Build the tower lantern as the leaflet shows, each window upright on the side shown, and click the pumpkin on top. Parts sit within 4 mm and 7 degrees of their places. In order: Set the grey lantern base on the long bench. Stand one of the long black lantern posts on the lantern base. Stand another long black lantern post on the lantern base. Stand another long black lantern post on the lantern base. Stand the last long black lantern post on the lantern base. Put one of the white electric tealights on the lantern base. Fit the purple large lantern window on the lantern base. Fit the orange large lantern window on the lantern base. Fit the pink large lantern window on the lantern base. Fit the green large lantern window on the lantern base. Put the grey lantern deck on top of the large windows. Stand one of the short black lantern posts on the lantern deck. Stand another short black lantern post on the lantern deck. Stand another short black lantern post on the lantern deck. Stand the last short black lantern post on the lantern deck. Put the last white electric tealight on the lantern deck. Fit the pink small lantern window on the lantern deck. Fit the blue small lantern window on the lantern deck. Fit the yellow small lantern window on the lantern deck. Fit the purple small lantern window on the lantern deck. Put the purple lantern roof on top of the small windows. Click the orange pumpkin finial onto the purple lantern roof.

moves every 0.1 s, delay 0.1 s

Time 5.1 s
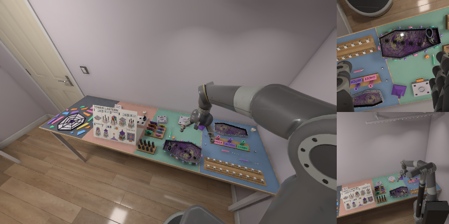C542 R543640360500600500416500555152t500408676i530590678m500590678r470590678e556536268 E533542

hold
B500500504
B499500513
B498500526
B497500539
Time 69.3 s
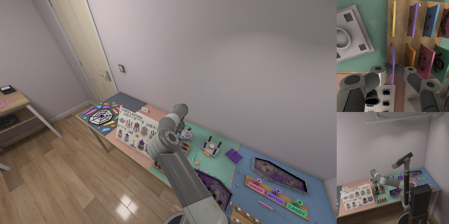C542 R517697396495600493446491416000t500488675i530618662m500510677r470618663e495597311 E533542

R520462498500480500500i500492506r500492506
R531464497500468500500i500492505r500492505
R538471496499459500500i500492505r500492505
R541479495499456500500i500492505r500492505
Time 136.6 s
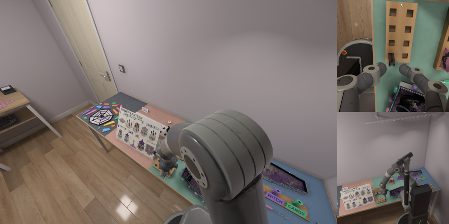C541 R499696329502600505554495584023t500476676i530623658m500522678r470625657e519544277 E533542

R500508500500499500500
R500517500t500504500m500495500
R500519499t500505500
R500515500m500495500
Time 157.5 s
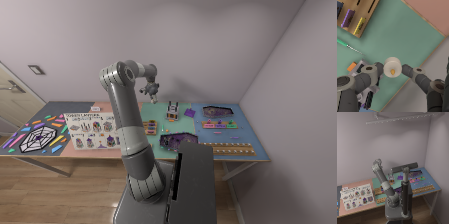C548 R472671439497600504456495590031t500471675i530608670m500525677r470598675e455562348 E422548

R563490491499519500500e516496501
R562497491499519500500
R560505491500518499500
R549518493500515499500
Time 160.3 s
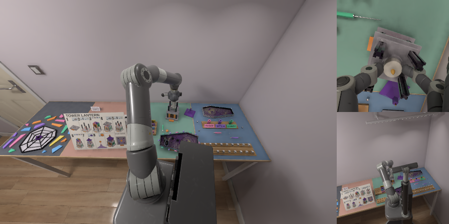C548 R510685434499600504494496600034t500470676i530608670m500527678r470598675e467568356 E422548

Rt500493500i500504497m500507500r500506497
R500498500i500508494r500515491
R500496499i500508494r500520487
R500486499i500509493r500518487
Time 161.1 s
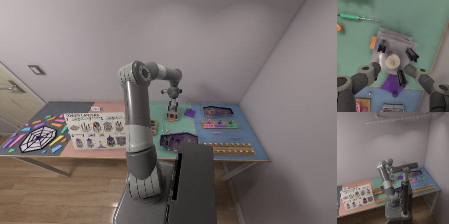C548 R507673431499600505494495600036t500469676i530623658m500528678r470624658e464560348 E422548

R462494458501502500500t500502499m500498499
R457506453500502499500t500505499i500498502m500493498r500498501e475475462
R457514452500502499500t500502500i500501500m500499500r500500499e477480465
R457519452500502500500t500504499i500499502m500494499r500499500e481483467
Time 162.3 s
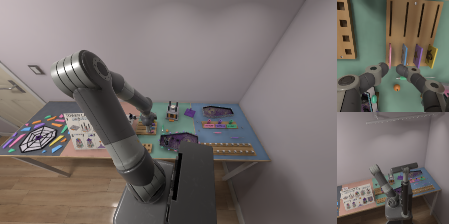C548 R462695380501600509502491600009t500480675i530622659m500513676r470623658e445545321 E422548

Rm500505502
hold
hold
R500508501
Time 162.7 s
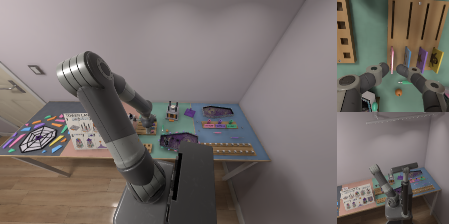C548 R462697380500600509502491600013t500480675i530624657m500517678r470625657e445546322 E422548

R500516501t500503500m500496500
R500517501t500504500m500495500
R500514500
R500508500t500504500m500495500
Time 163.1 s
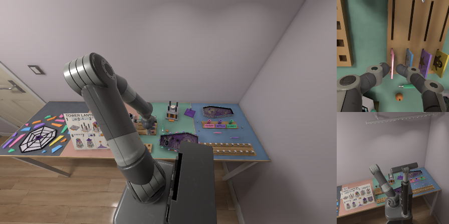C548 R462703380501600508502492600008t500483675i530625657m500514678r470625657e445549328 E422548

R500504500t500504500m500495500
R500502500t500504500m500495500
Rt500501500m500499500
Rt500503499i500498501m500494497r500498501
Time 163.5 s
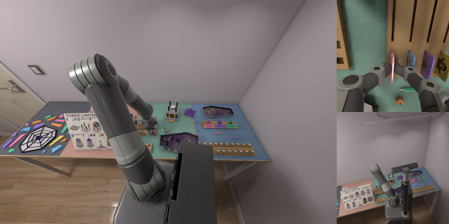C548 R462705380500600509502491600001t500486676i530625657m500510679r470625657e446550329 E422548

R500498500t500507497i500493506m500487494r500495505
R500488500t500510495i500493506m500482491r500493506
R502477501500498500500i500492506r500492506
R509467507500493500500t500510496i500492506r500492506
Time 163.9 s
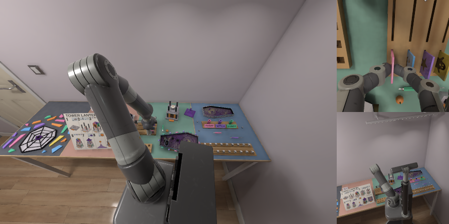C548 R462701380500600509501491600000t500487675i530619662m500509678r470620661e446547325 E422548

R518462516500488500500i500492506r500492506
R528464527500481500500i500492505r500492505
R536468534500475500500i500492505r500492505
R540472537500472500500i500492505r500492505
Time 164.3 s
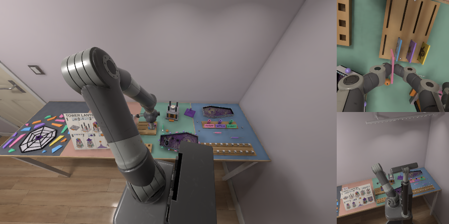C548 R471686389498600509478491597000t500487675i530609669m500509677r470609668e456542322 E422548

R541476537500472500500i500492505r500492505e523505518
R541477537500472500500i500492505r500492505
R541478538500471499500
R542477539500471499500
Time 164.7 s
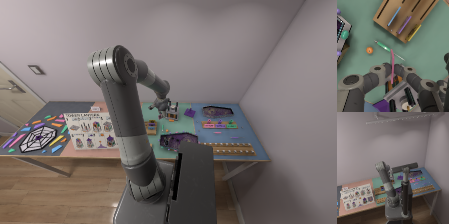C548 R490674406494600507438491578000t500487675i530600674m500509677r470600674e467545330 E422548

R541478538500471500500
R541479538500471500500
R540481536501472500500
R534488531501476500500
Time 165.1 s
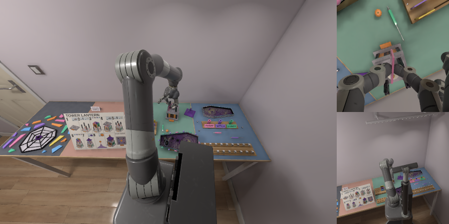C548 R508665423492600503410492543000t500487675i530598676m500509677r470599675e479552341 E422548

R526495524501481500500
R515504515501489500500
R506509507501495500500
R501507502
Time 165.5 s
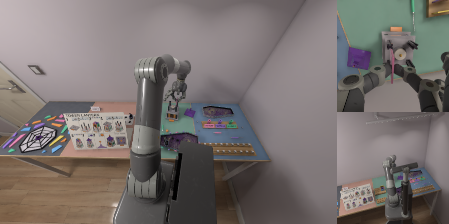C548 R518664432491600502403491520000t500487675i530598676m500509677r470598675e485559348 E422548

hold
hold
hold
hold
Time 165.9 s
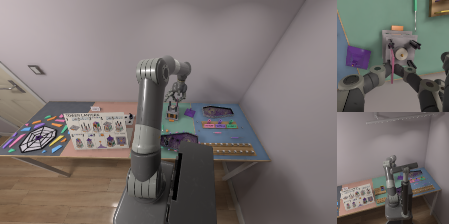C548 R518665432491600502402491520000t500487675i530598676m500509677r470598675e485559348 E422548

R500501499
R499502499
R499503500501501499500
R499505500
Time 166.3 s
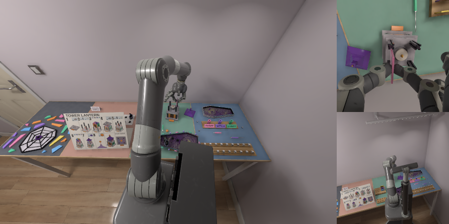C548 R517666432492600503402491520000t500487675i530598676m500509677r470598675e485558348 E422548

R500505499500500500500
R501506499
hold
hold
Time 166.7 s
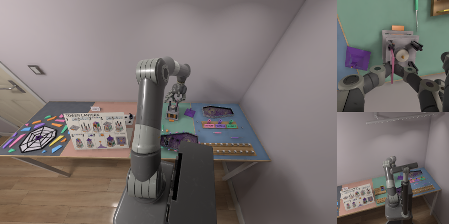C548 R518668432492600503402491520000t500487675i530598676m500509677r470598675e485559348 E422548

hold
hold
R500512500
R500523500t500508497i500500499m500488495
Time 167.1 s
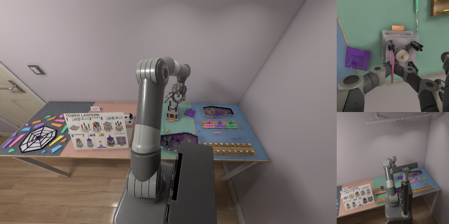C548 R518670432492600503402491520000t500487675i530598676m500509677r470598675e485560349 E422548

R500526501t500503499i500500499m500496498
R500522500t500499500i500501500m500501500
R500512499t500498500i500501500m500502500
R500504500t500496500m500503500
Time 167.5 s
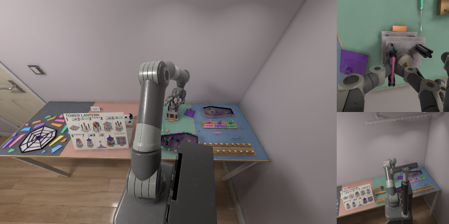C548 R518680432492600503402491520002t500486675i530599675m500511678r470598675e486563352 E422548

R500500500t500495500m500504500
Rt500495500i500513493m500506500r500513492
Rt500497500i500516490r500516490
R500497500i500514491r500516490
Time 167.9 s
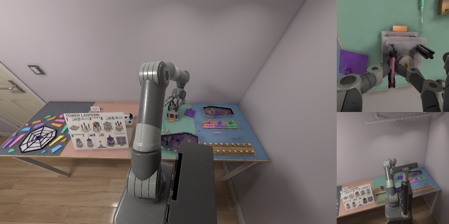C548 R518680432492600503402491520012t500481675i530609670m500516678r470607670e486563352 E422548

R500488500i500513489r500515489
R498479499500501500500i500515488r500511491
R491477493500506500500r500508493
R481481485500513500500i500508493
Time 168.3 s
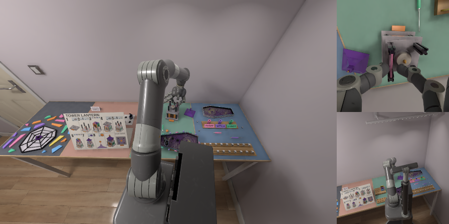C548 R516672431492600503403491524013t500481675i530620661m500517678r470622659e484559348 E422548

R466492474500523500500i500504496
R455502466499532501500i500502498r500501499e464476474
R450510462499535501500i500505496r500501499
R450515462499535500500
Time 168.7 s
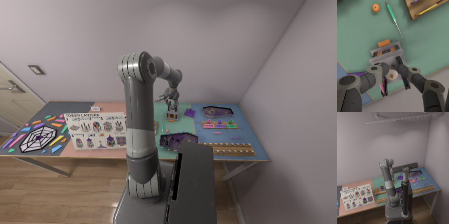C548 R498672417493600507423490563013t500481675i530622660m500517678r470624657e471549337 E422548

R451518462499535500500i500503497
R452519463499534500500
R452522464499533500500
R453526465500533500500
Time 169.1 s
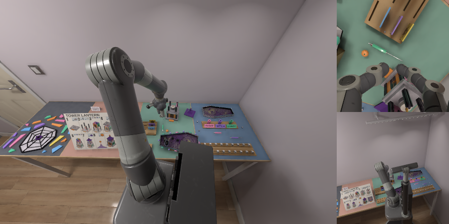C548 R476681401497600509466491594013t500481675i530624657m500517678r470625657e456545327 E422548

R460529470500529500500
R468531476499523501500
R482528486499513501500
R493521494500505500500
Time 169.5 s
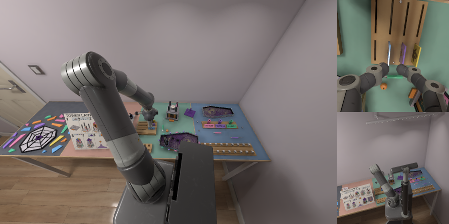C548 R463694390500600509500491600013t500481675i530624657m500517678r470625657e444548325 E422548

R498511498
hold
hold
R501500501
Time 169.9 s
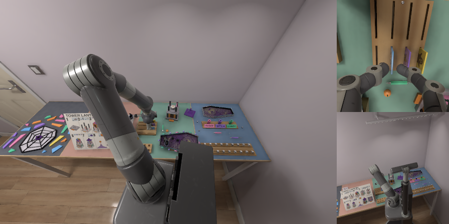C548 R462697389500600509501491600013t500481675i530624657m500517678r470625657e443549327 E422548

R501501501
R500508500
R500515500t500503500m500496500
R500517501t500504500m500495500
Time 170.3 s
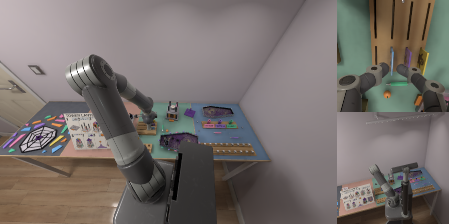C548 R462701390500600509501491600013t500481675i530625657m500517678r470625657e443551330 E422548

R500514500
R500509500t500504501m500495500
R500504499t500504501m500495500
R500502500t500504500m500495500
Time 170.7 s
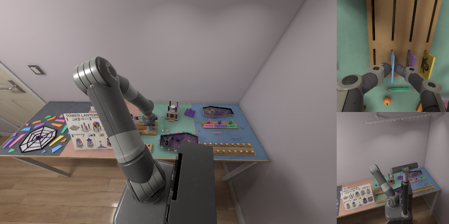C548 R462705390500600509501491600003t500485676i530625657m500511678r470625657e444553333 E422548

Rt500502500m500499500
R500500500t500504498i500498501m500493497r500498502
R500497500t500508496i500493506m500487493r500494505
R500487500t500511495i500493506m500482491r500493506
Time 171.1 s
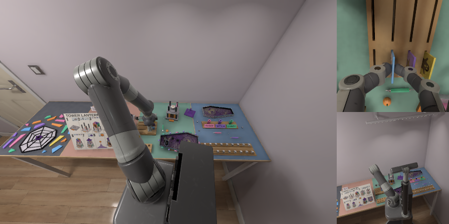C548 R462705390500600509501491600000t500487676i530622659m500510678r470623658e444553333 E422548

R501475501500502500500i500492506r500492506
R507461507500509500500i500492506r500492506
R514452516500518500500i500492506r500492506e492490477
R522453526499528500500i500492505r500492505
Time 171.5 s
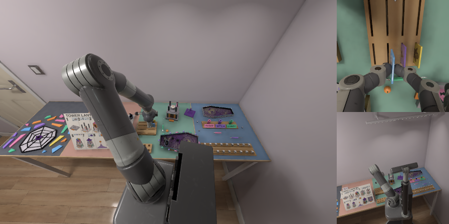C548 R465689393501600510515490598000t500487675i530613666m500509678r470613666e442548324 E422548

R528457534499536500500i500492505r500492505
R533463539500542500500i500492505r500492505
R535467541500545500500i500492505r500492505
R536470543500546499500i500492504r500492505
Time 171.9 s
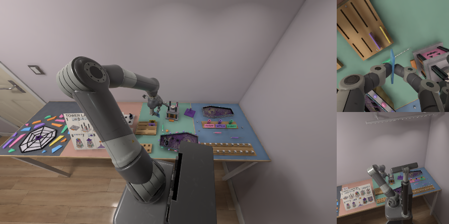C548 R479672409505600507570491571000t500487675i530603672m500509678r470604672e437553328 E422548

R535474543500546499500i500493503r500492504
R535478542500545500500
R535482540500543500500i500496502
R530492534501537500500r500497501
